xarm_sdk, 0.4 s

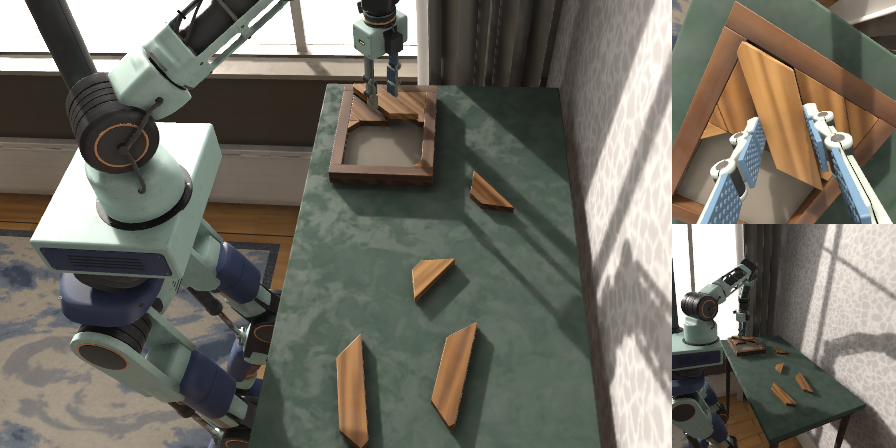R 356 475 70, 0 0 -100, 71 71 0, 42. Base. Camera 476 -649 1000, -14 62 -77, 99 12 -8
arm.set_servo_cartesian([356.4, 474.7, 70.4, -179.7, 0.0, 135.0])
arm.set_gripper_position(258)
base.move(0.0, 0.0, 0.0)

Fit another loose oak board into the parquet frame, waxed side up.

arm.set_servo_cartesian([357.3, 474.3, 64.7, -179.7, 0.0, 135.0])
arm.set_gripper_position(200)
